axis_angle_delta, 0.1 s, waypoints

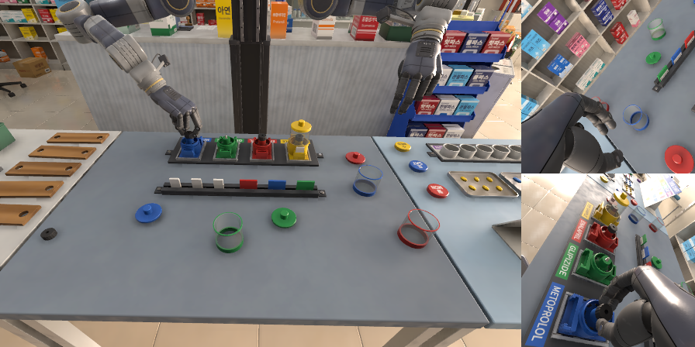R 354 -172 77, -1 0 -100, 27 96 0, 17, tips 14 32 124, 24 63 125, 6 64 124, -10 41 57, -21 40 52. L 424 373 203, 0 0 -100, -93 36 0, 29, tips 15 -25 125, 23 -69 126, 6 -69 125, -10 -40 66, -21 -39 60. Base. Camera 982 36 445, -77 1 -64, 0 100 2

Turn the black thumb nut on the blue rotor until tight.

right position: 0.0 0.1 -0.1; rotation: 0.00 0.00 -1.00 12.2; gripper: 0.2; thumb: 0.3 1.7 -0.5; index: -0.2 -0.8 -0.2; middle: 0.0 -0.6 -0.2; ring: 0.0 0.0 0.0; little: 0.0 0.0 0.0
left position: 0.1 0.0 -0.1; gripper: 2.8; thumb: 0.0 0.0 0.0; index: 0.0 0.0 0.0; middle: 0.0 0.0 0.0; ring: 0.0 0.0 -0.1; little: 0.0 0.0 0.0
base: 0.0 0.0 0.0
